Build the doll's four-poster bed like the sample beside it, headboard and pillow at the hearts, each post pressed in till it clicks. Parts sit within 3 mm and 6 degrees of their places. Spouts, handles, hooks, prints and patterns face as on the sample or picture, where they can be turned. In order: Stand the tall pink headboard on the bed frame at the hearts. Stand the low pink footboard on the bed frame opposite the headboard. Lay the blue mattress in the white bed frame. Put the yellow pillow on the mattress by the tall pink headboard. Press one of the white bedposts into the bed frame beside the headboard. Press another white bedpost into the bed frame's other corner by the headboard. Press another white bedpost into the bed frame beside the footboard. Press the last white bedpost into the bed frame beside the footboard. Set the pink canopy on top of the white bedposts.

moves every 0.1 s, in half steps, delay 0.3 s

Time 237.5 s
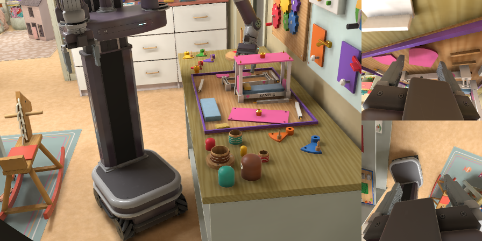C527 R410604576500600501414500448094e401484603 L570659685474586457586500449074e547551704

L497496501
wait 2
L498504499
L497508501
L497512501
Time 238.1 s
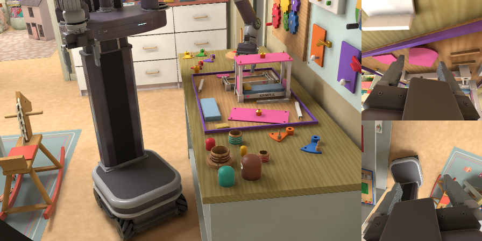C527 R410604576500600501414500448094e401484603 L570658686474586457586501450074e547550704

L497512501499500497482
L498506499
L498500499500500500500
hold
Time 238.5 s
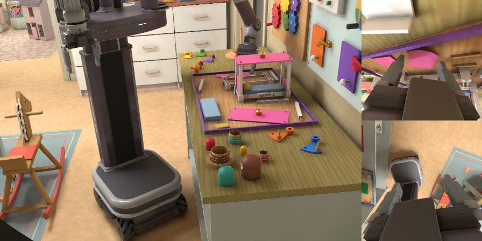C527 R410604576500600501414500448094e401484603 L570661686474586457586500449073e547553705

L498498499
L498492499
L498480499
L502466494503504497500
